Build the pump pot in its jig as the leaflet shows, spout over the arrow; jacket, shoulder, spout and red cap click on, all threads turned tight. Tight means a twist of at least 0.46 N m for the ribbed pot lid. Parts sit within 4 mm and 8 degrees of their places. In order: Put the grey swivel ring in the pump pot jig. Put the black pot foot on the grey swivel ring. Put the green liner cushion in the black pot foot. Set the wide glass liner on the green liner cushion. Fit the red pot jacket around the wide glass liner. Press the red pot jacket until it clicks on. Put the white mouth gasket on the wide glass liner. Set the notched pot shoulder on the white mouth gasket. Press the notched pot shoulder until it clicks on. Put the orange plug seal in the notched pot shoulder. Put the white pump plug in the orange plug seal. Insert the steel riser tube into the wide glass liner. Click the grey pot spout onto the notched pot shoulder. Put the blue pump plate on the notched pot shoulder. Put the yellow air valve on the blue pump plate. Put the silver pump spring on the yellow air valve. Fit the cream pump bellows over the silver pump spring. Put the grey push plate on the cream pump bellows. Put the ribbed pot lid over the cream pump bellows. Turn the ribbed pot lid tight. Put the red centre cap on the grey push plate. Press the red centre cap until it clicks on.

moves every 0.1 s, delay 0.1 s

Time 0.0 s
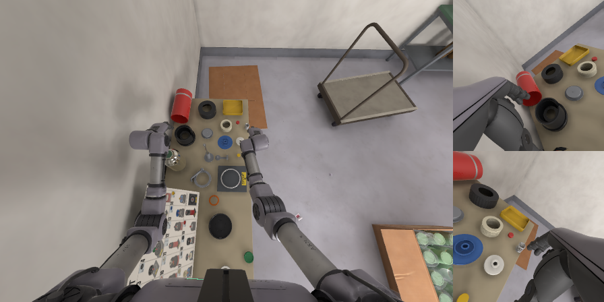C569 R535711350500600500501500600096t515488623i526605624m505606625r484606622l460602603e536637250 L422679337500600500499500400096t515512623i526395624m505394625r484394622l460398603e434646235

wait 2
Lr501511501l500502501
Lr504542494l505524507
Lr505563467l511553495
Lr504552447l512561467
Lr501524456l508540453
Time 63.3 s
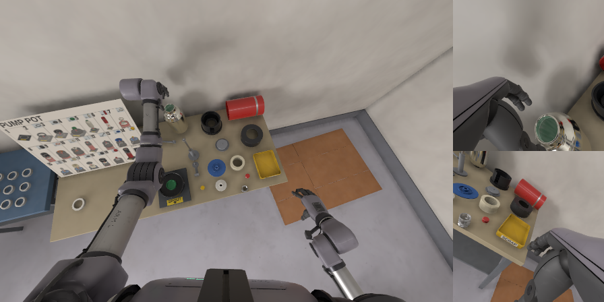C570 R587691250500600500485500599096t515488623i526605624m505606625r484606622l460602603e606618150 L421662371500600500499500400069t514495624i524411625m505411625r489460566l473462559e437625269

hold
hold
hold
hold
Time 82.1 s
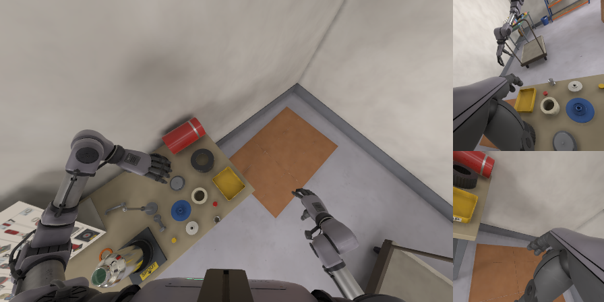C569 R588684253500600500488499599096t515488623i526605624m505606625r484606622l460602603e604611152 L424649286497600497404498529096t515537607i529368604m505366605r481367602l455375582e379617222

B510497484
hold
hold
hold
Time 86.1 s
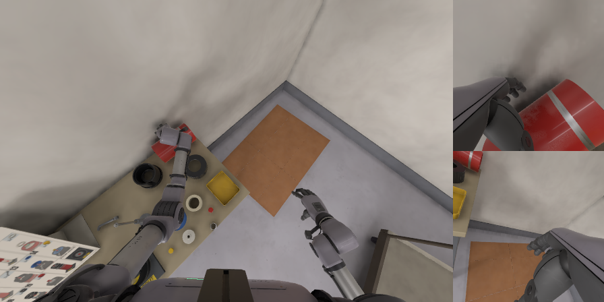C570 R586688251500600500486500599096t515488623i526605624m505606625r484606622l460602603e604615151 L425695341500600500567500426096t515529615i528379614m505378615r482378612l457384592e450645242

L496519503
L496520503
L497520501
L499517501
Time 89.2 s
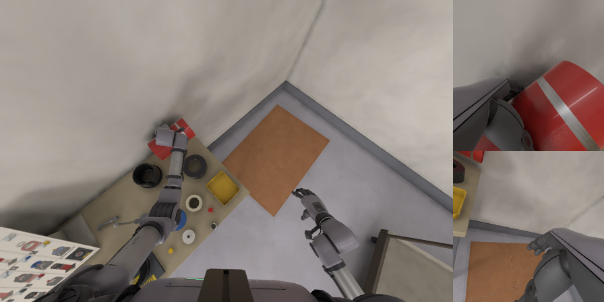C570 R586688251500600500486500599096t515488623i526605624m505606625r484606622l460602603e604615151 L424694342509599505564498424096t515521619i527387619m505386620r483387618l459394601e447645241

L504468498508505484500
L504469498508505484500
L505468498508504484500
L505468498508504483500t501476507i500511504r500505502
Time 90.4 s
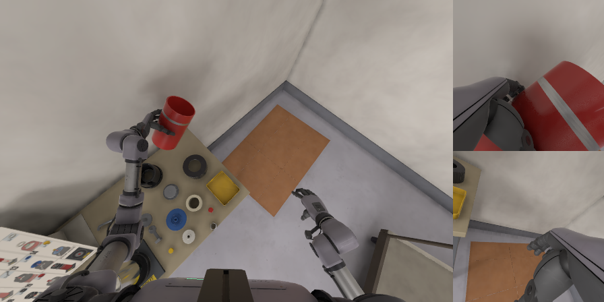C570 R586688251500600500486500599096t515488623i526605624m505606625r484606622l460602603e605614151 L434653340574561528542491410096t516521619i527387620m505386621r483387618l460395601e416645226

L505470499508504483500i500511503r500506502l499502501
L505471499509504483500i500511503r500506502l499501501
L505471499509504484500i500511504r500506502l499501501
L505470499508504484500i500510504r500506502l499502501
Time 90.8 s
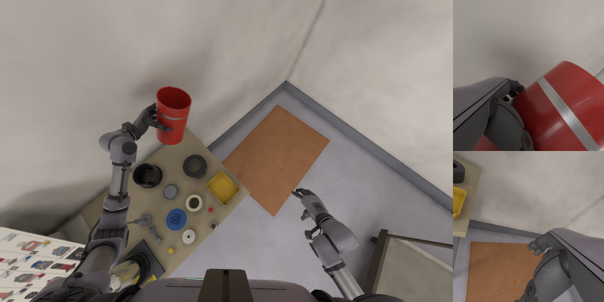C570 R586688251500600500486500599096t515488623i526605624m505606625r484606622l460602603e605614151 L437639340588538529534493406096t515521619i527387619m505386620r483387618l459394601e406642223

L506470499508504483500t501476507i500510504m500505501r500506502l499501500
L506471499508504483500i500511503r500507502l499501500
L506473499508504484500i500511503r500507502l499501500
L505477500507504487500i501510503r500507502l499501501
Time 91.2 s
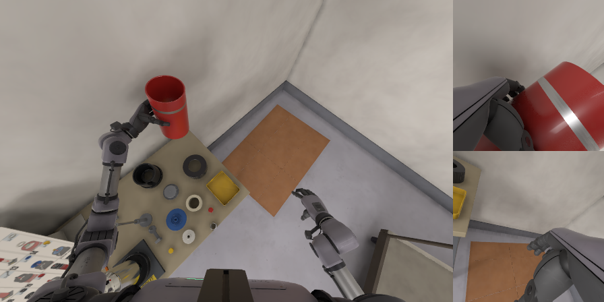C570 R586688251500600500486500599096t515488623i526605624m505606625r484606622l460602603e605614151 L440626339596513527527497404096t515521619i527387620m505386620r483387618l460395601e399638222

L504483500505503491500i501510503r500506502l499501501
L502491500i501510503r500506502l499502501
Li501510504r500506502l499501501
L500499500500500499500i501510504r500506502l499501500
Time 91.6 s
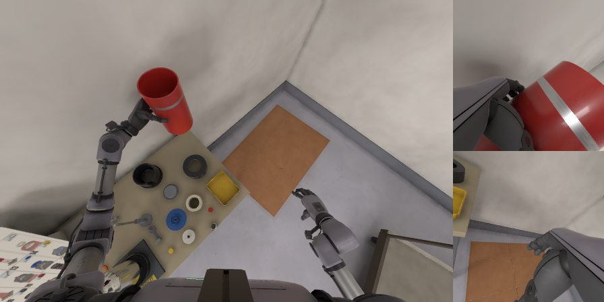C570 R586688251500600500486500599096t515488623i526605624m505606625r484606622l460602603e604615151 L441620339597501524524500403096t515521619i527387619m505386620r483387618l460395601e397636222

Li501510504r500506502l499501501
Li501510503r500507502l499502501
Li501510503r500507502l499503501
L500500501i501510503r500507502l499501501 B497501500
Li501510503r500506502l499502501 B491504500
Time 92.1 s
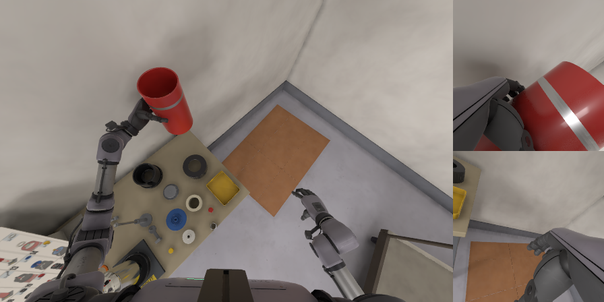C570 R586688251500600500486500599096t515488623i526605624m505606625r484606622l460602603e604615151 L441619339597500524524500403096t515521619i527387620m505386620r483387618l460395601e397636222

Li501510503r500506502l499502501 B485507500
Li501510503r500506502l499502501 B479510500
Li501510503r500506502l499501501 B474512500
Li501509503r500506502l499502501 B468515500
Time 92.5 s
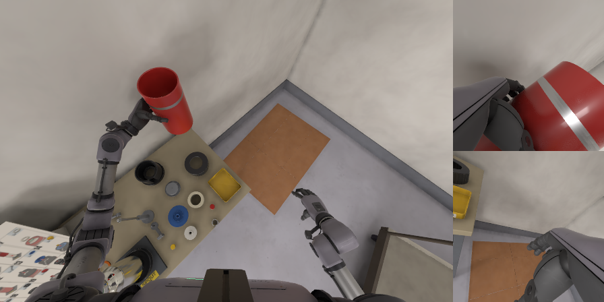C569 R582689248500600500487500599096t515488623i526605624m505606625r484606622l460602603e600615148 L438621337597500523523500403096t515521619i527387619m505386620r483387618l460395601e393637221

Li501510504r500507502l499502501 B463518500
Li501510504r500507502l499501500 B458520500
Li501510504r500507502l499501501 B454521500
Li501510503r500506502l499502501 B449524500
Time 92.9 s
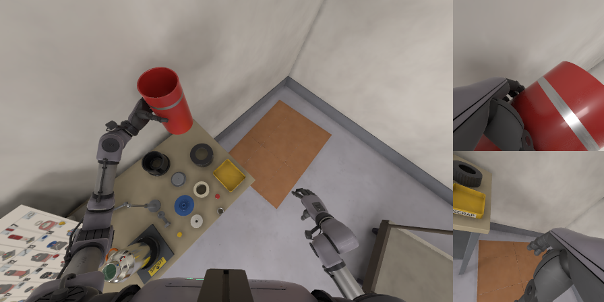C570 R584691249500600500487500599096t515488623i526605624m505606625r484606622l460602603e602618149 L440623338597500524524500403096t515521619i527387620m505386620r483387618l460395601e395639221

Li501509503r500506502l499503501 B444526500
Li501509503r499507502l499501500 B442527500
Li501509503r499507502l498502501 B440528499
Li501509503r499507502l498501501 B437529499
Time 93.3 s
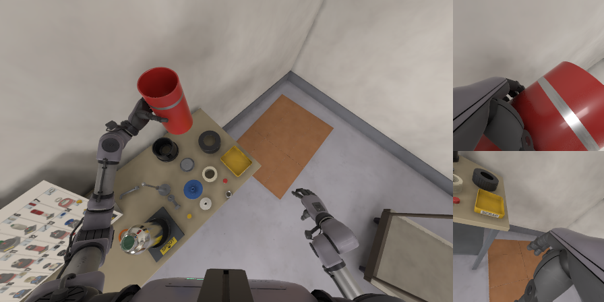C570 R586682250500600500487500599096t515488623i526605624m505606625r484606622l460602603e604609150 L441614338597500524524500403096t515521619i527387620m505386620r483387618l460395601e397630222

Li501509503r499507502l498502501 B435530500
Li501509503r499506502l498503501 B433531500
Li501509503r499506502l498502501 B433531500
Lt500475507i502509503r499507502l498502501 B432532500
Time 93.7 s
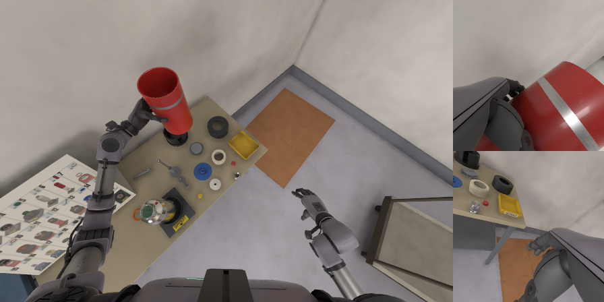C570 R582689244500600500488500599096t515488623i526605624m505606625r484606622l460602603e599615144 L439620335597500522522500403096t515521619i527387620m505386620r483387618l460395601e393637219

Li502509503r499507502l498502501 B434531500
Li502509503r499507502l498503501 B433532499
Li502509503r499507502l498502501 B436530499
Li502509503r499507502l498502501 B438529500
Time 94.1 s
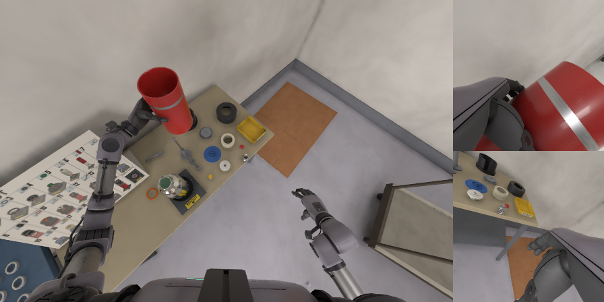C570 R584685246500600500486500599096t515488623i526605624m505606625r484606622l460602603e603612147 L439617334597500524524500403096t515521619i527387619m505386620r483387618l460395601e395633217

Li502509503r499507502l498502501 B440528500
Li502509503r499507502l498503501 B443526500
Li502509503r499507502l498503501 B446525500
Li502509503r499507502l498502501 B451523500
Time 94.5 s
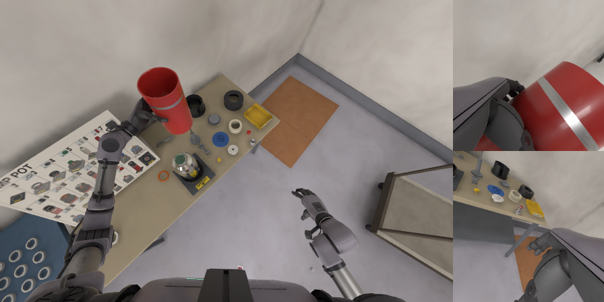C570 R585688249500600500487500599096t515488623i526605624m505606625r484606622l460602603e603615149 L441620337597500523523500403096t515520619i527387619m505386620r483387618l460395601e396636221

Li502509503r499507502l498502501 B454522500
Li502509503r499507502l498502501 B459519500
Li502509503r499507502l498502501 B464517500
Li502509503r499507502l498502501 B470514500
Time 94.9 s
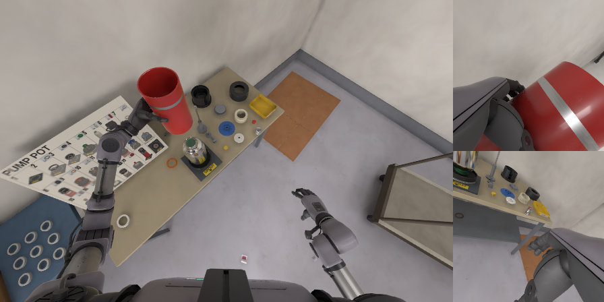C570 R589687247500600500487500599096t515488623i526605624m505606625r484606622l460602603e606613147 L444618336597500523523500403096t515520619i527387619m505386620r483387618l460395601e399635220

Li502509503r499507502l498502501 B475512499
Li502509503r499507502l498502501 B482509500
Li502509503r499507502l498503501 B487506500
Lt501476507i502509503r499507502l498503501 B493503500
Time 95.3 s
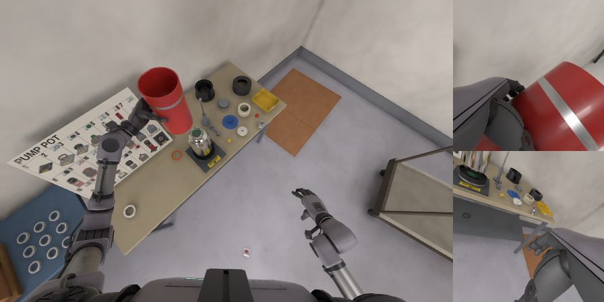C570 R585688252500600500487500599096t515488623i526605624m505606625r484606622l460602603e603615152 L440620340597500524524500403096t515520619i527387619m505386620r483387618l460395601e395636224

Li502509503r499507502l498502501
Li502508503r499507502l497502501
Li502508503r499507502l497502501
Li502508502m500505500r499507503l498502501
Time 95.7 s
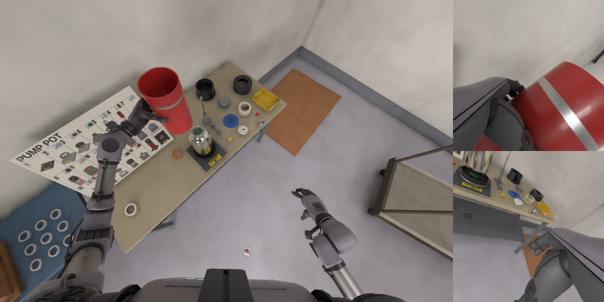C569 R586687253500600500488500599096t515488623i526605624m505606625r484606622l460602603e603613152 L443618343597500522522500403096t515520619i527387619m505386620r483387618l460395600e397635227

Li502509503r499507503l497502501
Li502509503r499508503l497503501
Lt500477506i502509503r499509503l497503502
Li502509503r500510503l497503502
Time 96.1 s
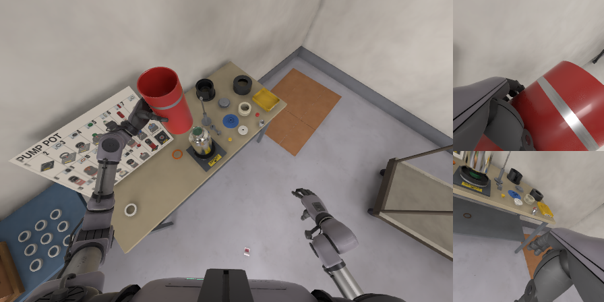C569 R586687252500600500488500599096t515488623i526605624m505606625r484606622l460602603e603613152 L443618343597500522522500403096t515520619i527386619m505386619r483387618l460395600e397635227

Li502509503r500510503l497503502
Li502509503r500509503l498503501
L504499499i502509503r499509503l498502501
L512499496i502509503r499509503l497502501
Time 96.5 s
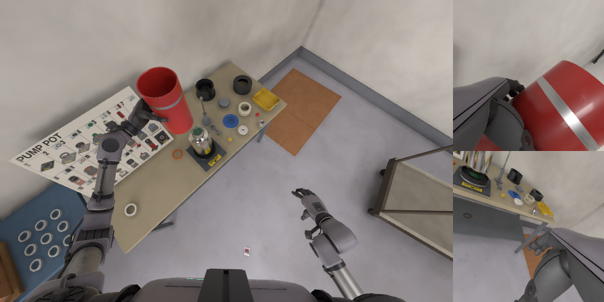C569 R586687252500600500488500599096t515488623i526605624m505606625r484606622l460602603e603613152 L443618343597500522522500403096t515520619i527386619m505386619r483387618l460395601e397635227

L524500491i503509503r499509503l497503501
L535500488i503509503r499509503l497503501
L537503487i503508503r499509503l497502501
L532508489i503508503r499509503l497503501
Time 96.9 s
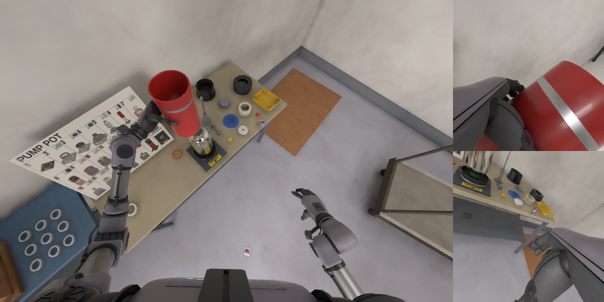C569 R586687252500600500488500599096t515488623i526605624m505606625r484606622l460602603e603613152 L454618339597500522522500403096t515520619i527387619m505386619r483387618l460395601e406641225

L521514493t499477506i503508503m501505501r499509503l497503502
L509518497500500500500i503509503m501505501r499509503l497503501
L501515499i503509503m501505501r499509503l497503501
L499507500i503508503m501505501r499509503l497503501
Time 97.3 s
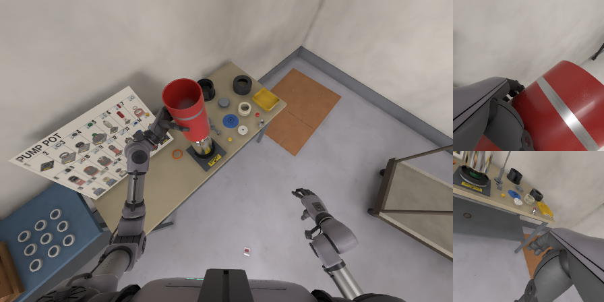C569 R586687253500600500488500599096t515488623i526605624m505606625r484606622l460602603e603613152 L462625336597500523523500403096t515521619i527387619m505386619r483387619l460395601e418646221

Lt500476507i503508503m501504501r499509503l497501500
Li503507503m501504501r499508503l497500499
L500499500i503507503m501504501r499508503l496500499
Li503507503m501504501r499508503l496500499
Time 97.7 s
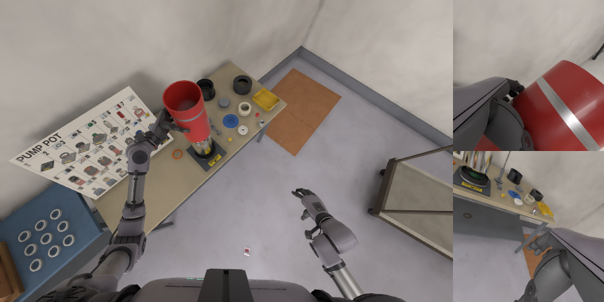C569 R586687252500600500488500599096t515488623i526605624m505606625r484606622l460602603e603613152 L461626336597500523523500403096t515521619i527387619m505387620r483388619l460396602e418646221

Li503507503m501504501r499507502l496500499
L502503501500500501500i503508502m501504501r499507502l496500499
L505510501501500502500t500475507i503507502m501504501r499507502l496500499
L505522501i503507502m501504501r499507502l496500500
L502534501i503507503m501504501r499507502l496500499
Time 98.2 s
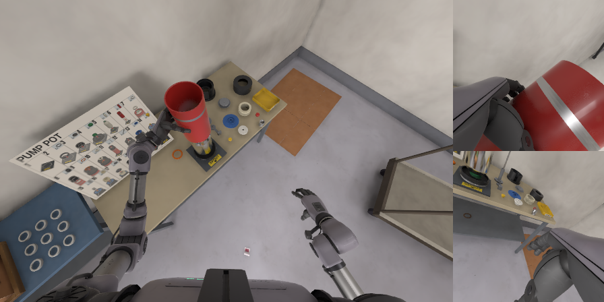C569 R586687252500600500488500599096t515488623i526605624m505606625r484606622l460602603e603613152 L462628336597502523523501403096t515521619i527387619m505386620r483388619l460396602e420647221

L500542500i503508503m501505501r499508502l496501500
L500545500i503508503m501505501r499509503l496502500
L500545500i503508503m501505501r499510503l496503501
L500546500t500476506i503508502m501505501r499510503l496503501
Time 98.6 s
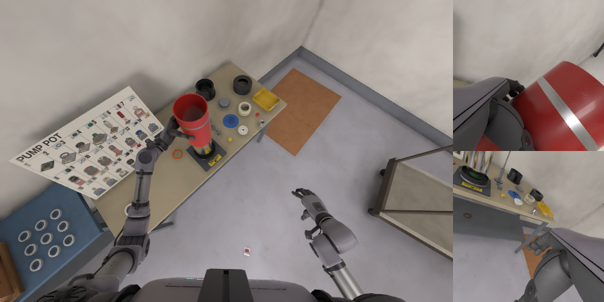C569 R586687252500600500488500599096t515488623i526605624m505606625r484606622l460602603e603613152 L463644336597501523523501403096t515520619i527386619m505386620r483387619l460395601e421648219

L499546500i503508502m501505501r499510503l496502501
L499546501i503508502m501505501r499510503l496502501
L499545501i503508503m501505501r499510503l496503501
L499546500i503508503m501505501r499510503l496503501
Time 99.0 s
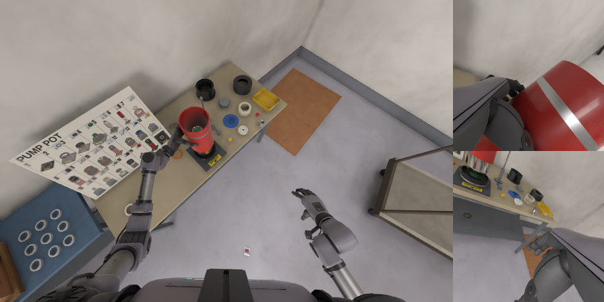C569 R586687252500600500488500599096t515488623i526605624m505606625r484606622l460602603e603613152 L463664336597501523523501403096t515520619i527386619m505386620r483387619l460395601e422647222

L500542500i503508503m501505501r499510503l496503501
L500535500i503508503m501505501r499510503l496502501
L500522501i504508503m501505501r499510503l496502501
L500510500i504508503m501505501r499510503l496502501
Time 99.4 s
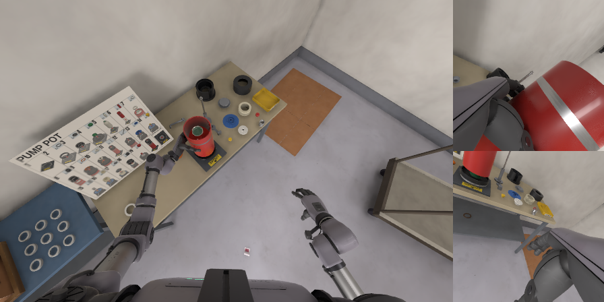C569 R586687252500600500488500599096t515488623i526605624m505606625r484606622l460602603e603613152 L463682336597501523523501403096t515520619i527386619m505386620r483387619l460395601e424647229

Li504508503m501505501r499510503l496503501
Li504508503m501505501r499510503l496503501
Li504508503m501505501r499510503l496503501
L499500500i504508503m501505501r499510503l496502501
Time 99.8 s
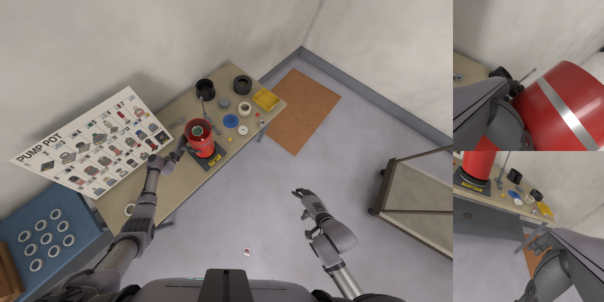C569 R586687252500600500488500599096t515488623i526605624m505606625r484606622l460602603e603613152 L463684336597502523523501403096t515520619i527386619m505386620r483387619l460395601e424646231

L499503500i504508503m501505501r499510503l495502501
L500505500500500499500i504508503m501505501r499510503l495502501
L500505500i504508503m501505501r499510503l496503501
L500506500i504508503m501505501r499510503l496503501
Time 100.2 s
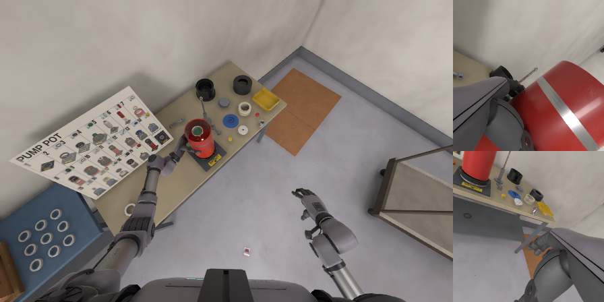C569 R586687252500600500488500599096t515488623i526605624m505606625r484606622l460602603e603613152 L463686336597501523523501403096t515520619i527386619m505386620r483387619l460395601e424646232

L500506500t501476507i504508503m501505501r499510503l495503501
L500505501i504508503m501505501r499510503l495503501
L500505500i504508503m501505501r499510503l495503501
L500505500i504508502m501505501r499509503l495503501
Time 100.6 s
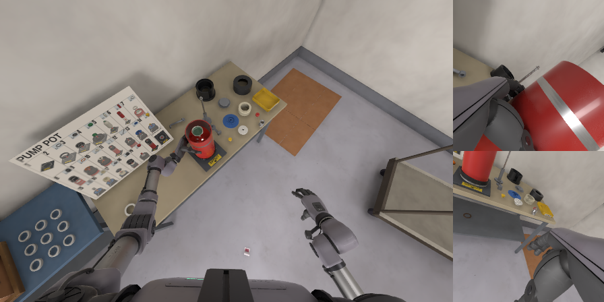C569 R586687252500600500488500599096t515488623i526605624m505606625r484606622l460602603e603613152 L463688336597501523523501403096t515520619i527386619m505386620r483387619l460395601e425645234

L500505500t500476506i504508503m501505501r499509503l495502501
L500505500i504508503m501505501r499509503l495502501
L500504500i504508503m501505501r499510503l495502501
L500499500t498477506i504509503m501505501r499509503l495503501
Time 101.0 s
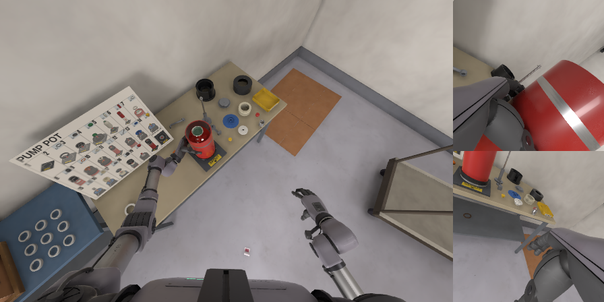C569 R586687253500600500488500599096t515488623i526605624m505606625r484606622l460602603e603613152 L463690336597501523523501403096t517520619i527386619m505386620r483387619l460395601e425645236

Li504509503m501505501r499509503l495502501
Lt497476506i504508503m501505501r499509503l495502500
Li504508503m501505501r499509503l495503501
Li504508502m501505501r499509503l495503501
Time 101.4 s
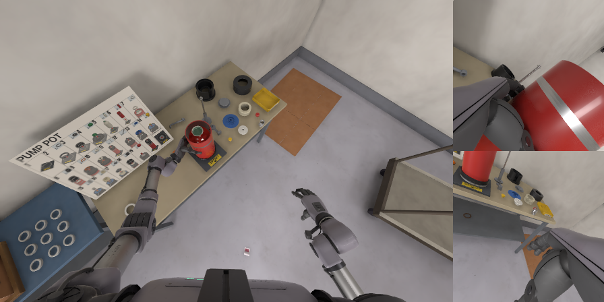C569 R586687253500600500488500599096t515488623i526605624m505606625r484606622l460602603e603613152 L463690336597501523523501403096t515520619i527386619m505386620r483387619l460395601e425645236

Li504508502m501505501r499509503l495503501
Lt499485505i503505502m501503501r499506502l497502501
Lt500496501i501501501m500501500r500501500l499500500
Lt500501500i500499500m500499500r500499500
Lm500499499r500499499l500499499
Lt500501500i500499499m500499499r500499499l500499499
Lt500501500i500499499m500498499r500499499l500498499
Lt500503497i500496497m500496497r500496498l499496497
Lt500507492i501491494m500490493r499492494l498491493
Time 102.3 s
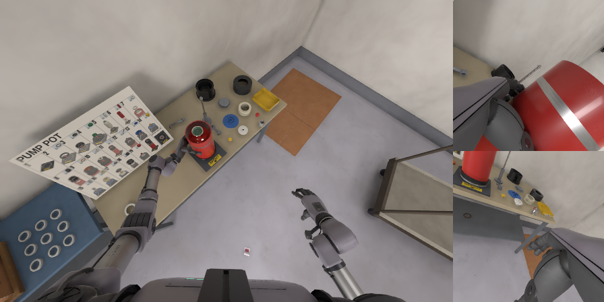C569 R586687252500600500488500599096t515488623i526605624m505606625r484606622l460602603e603613152 L463690336597501523523501403096t515523618i527385618m505384619r483385618l459394600e425645236

Lt500511490i501488491m500488491r499488490l497488490
Lt500514490i502487489m500487489r499487488l497487488
Lt498519487l498491491
Lm500495496r499493493l499495493
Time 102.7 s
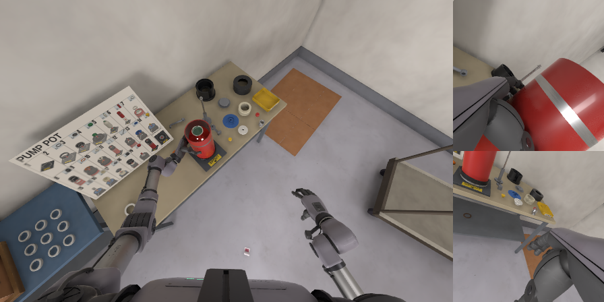C569 R586687252500600500488500599096t515488623i526605624m505606625r484606622l460602603e603613152 L463690336597501523523501403096t517521618i528373609m505372610r482374608l456381590e425645236

Lt499508492l499496495
hold
hold
hold
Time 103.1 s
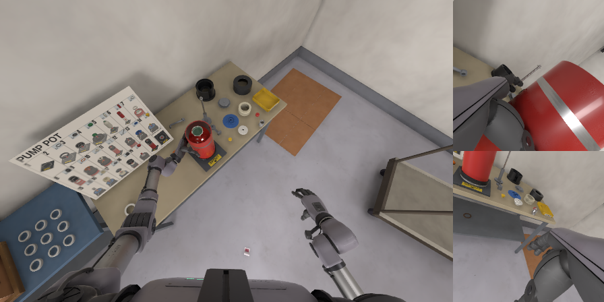C569 R586687252500600500488500599096t515488623i526605624m505606625r484606622l460602603e603613152 L463690336597501523523501403096t515537607i529368604m505367606r481367602l455375582e425645236

L497500499
L489500497
L477500494
L463500491
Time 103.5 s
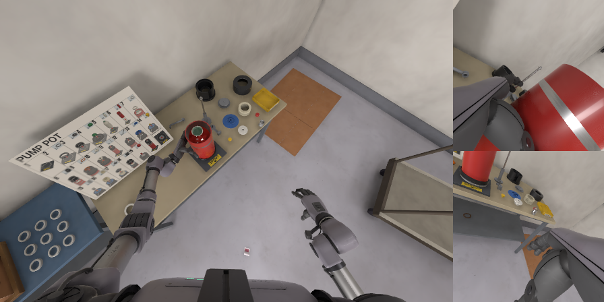C569 R586687253500600500488500599096t515488623i526605624m505606625r484606622l460602603e603613152 L460690335597501523523501403096t515538607i529368604m505367606r481367602l455375581e424645235

L457500490
L463500491
L475500494
L489500497
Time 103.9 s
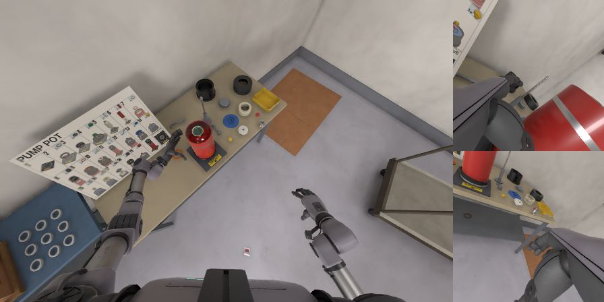C569 R582688254500600500487500599096t515488623i526605624m505606625r484606622l460602603e600614154 L440691332597501524524501403096t515538607i529368604m505367606r481367602l455375581e411643235

hold
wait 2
L500500500
L500498500501501501500
L501493501502504505500
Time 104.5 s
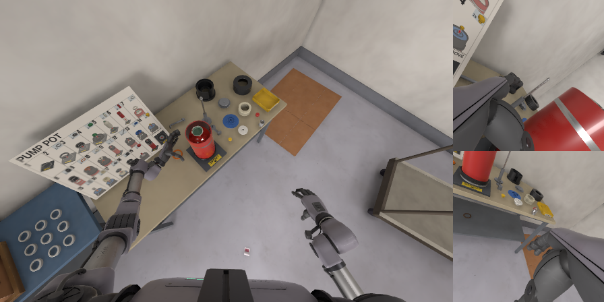C569 R586687252500600500488500599096t515488623i526605624m505606625r484606622l460602603e603613152 L442690331597501523523501403096t515538607i529368604m505367606r481367602l455375581e413641235

L502486502504507511500
L502479502506511517500
L503474502508514521500
L504471503509515522500
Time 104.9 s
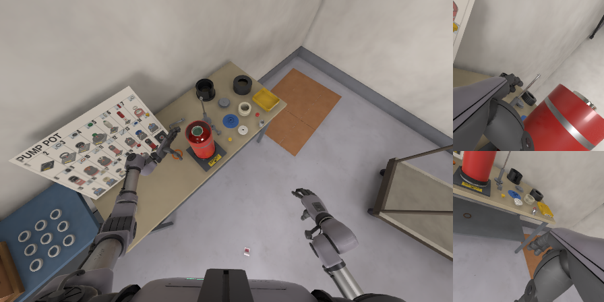C569 R586687252500600500488500599096t515488623i526605624m505606625r484606622l460602603e603613152 L443684332598518511509511401096t515538607i529368604m505367606r481367602l455375581e410641233

L506470504509515522500
L506471503508515522500
L506472503508515522500
L506472502509515522500
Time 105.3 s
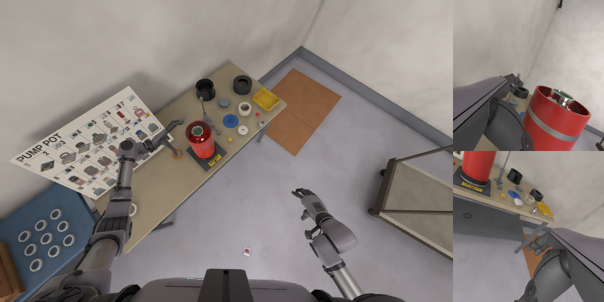C569 R586687252500600500488500599096t515488623i526605624m505606625r484606622l460602603e603613152 L445672332587549494481522404096t515538607i529368604m505367606r481367602l455375581e407640233

L507472502509516522500
L508473502508516522500
L510475502508515522500
L513479502509515522500
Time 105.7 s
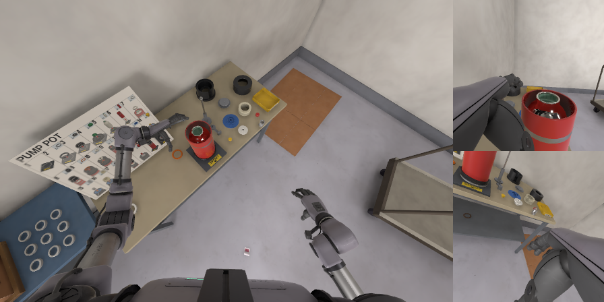C569 R586687253500600500488500599096t515488623i526605624m505606625r484606622l460602603e603613152 L447662333564575485452523415096t515538607i529368604m505367606r481367602l455375581e409638239

L516483503509515521500
L520487504508515521500
L523491504508516523500
L527495504508516523500
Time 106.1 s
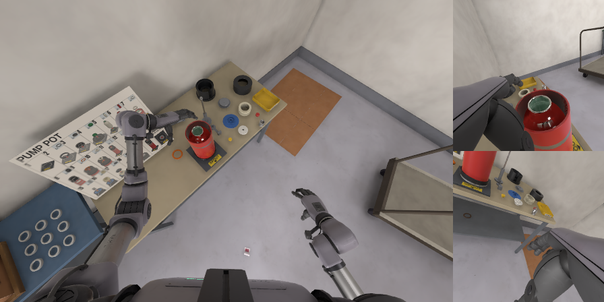C569 R586687252500600500488500599096t515488623i526605624m505606625r484606622l460602603e603613152 L453656334533593485429514431096t515538607i529368604m505367606r481367602l455375581e422639248

L528499504508515522500
L528501504508515521500
L524505503507513518500
L514513502504507511500
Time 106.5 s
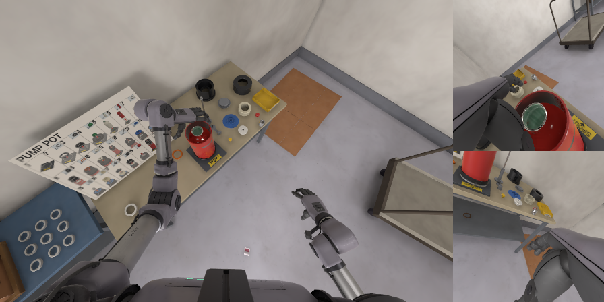C569 R586687253500600500488500599096t515488623i526605624m505606625r484606622l460602603e603613152 L464655336500600494414497449096t515538607i529368604m505367606r481367602l455375581e447638256

L504517500
L499511500500501501500
L500504500
hold
